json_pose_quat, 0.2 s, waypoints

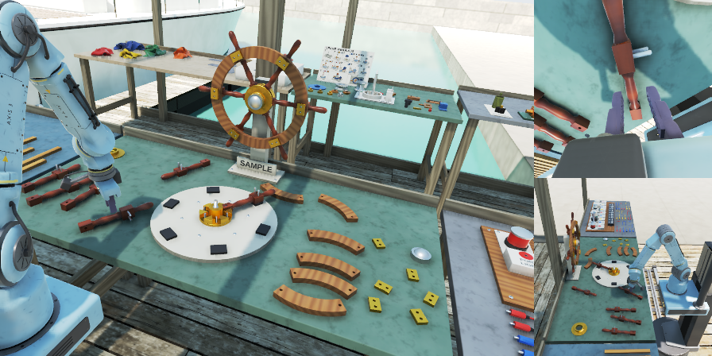R 429 74 61, 5 -5 -100, -55 -84 1, 30. Base. Camera -250 -608 651, 84 26 -48, 34 -94 8
{"arm": {"position": [0.429, 0.074, 0.061], "rotation": [0.014, 0.958, -0.285, 0.032], "gripper": 0.030}, "base": [0.000, 0.000, 0.000]}

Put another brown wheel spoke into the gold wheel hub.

{"arm": {"position": [0.431, 0.072, 0.039], "rotation": [0.012, 0.956, -0.290, 0.035]}}
